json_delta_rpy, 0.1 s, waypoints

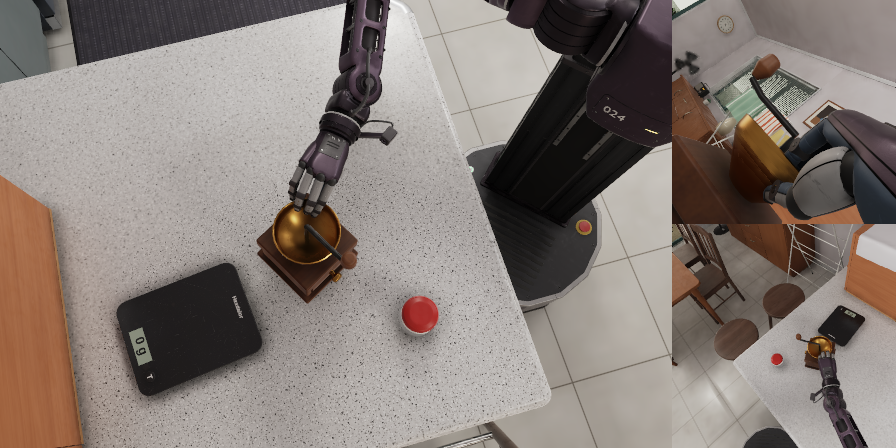R 492 -372 169, 76 -1 -65, 64 21 74, 0, tips 13 33 104, 18 43 105, 5 44 104, -10 53 102, -23 49 91. Camera 731 -190 1054, -25 -15 -96, -50 87 0

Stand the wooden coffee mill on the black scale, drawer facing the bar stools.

{"arm": {"position": {"x": -1.0, "y": 0.9, "z": 3.2}, "rotation": {"roll": 0.1, "pitch": -0.7, "yaw": 0.0}, "thumb": {"thumb_x": 6.9, "thumb_y": 41.9, "thumb_z": -30.6}, "index": {"index_x": -1.9, "index_y": -20.1, "index_z": -11.1}, "middle": {"middle_x": -1.1, "middle_y": -10.1, "middle_z": -5.3}, "ring": {"ring_x": 0.3, "ring_y": -7.8, "ring_z": -2.9}, "little": {"little_x": 0.1, "little_y": -0.1, "little_z": 0.0}}}
